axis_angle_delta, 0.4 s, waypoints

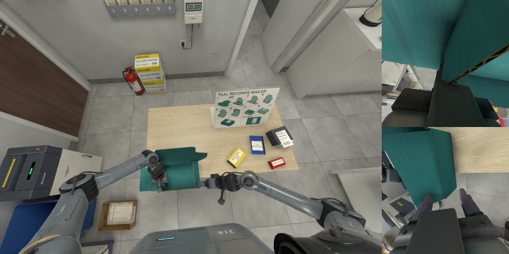R 168 -81 904, 0 58 -82, 0 -82 -58, 68. L 175 186 821, -47 0 -88, 0 -100 0, 7. Base. Camera 216 -5 1745, 36 -3 -93, -9 -100 0

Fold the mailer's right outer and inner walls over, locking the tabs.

right position: 0.1 4.6 -3.1; rotation: -0.85 0.45 0.29 11.0; gripper: 6.8
left position: -0.3 0.0 -0.5; rotation: 0.02 1.00 -0.02 2.8; gripper: 0.0
base: 0.0 0.0 0.0
